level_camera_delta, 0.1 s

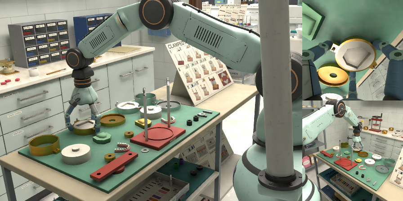R -253 464 1112, -1 100 0, -74 -1 68, 99, tips 0 -58 147, 50 29 147, -49 28 147. Base. Camera 499, -1 32 95, 100 4 0

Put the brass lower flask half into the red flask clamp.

R500500500500500500483t500516499i475485497m524486497
